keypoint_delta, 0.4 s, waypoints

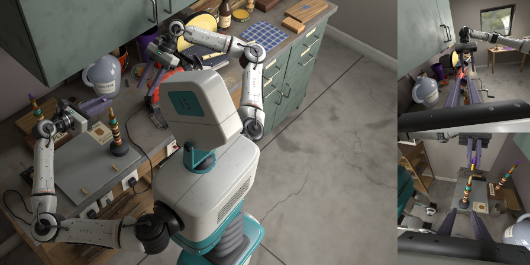R -178 1179 1161, -46 74 -48, -73 0 69, 44. L -304 1125 1045, 61 26 75, 77 0 -63, 18. Base. Camera 1436, 2 78 63, 100 -2 0

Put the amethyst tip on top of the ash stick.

R500500500 L500508498484502512511501489 B500500500
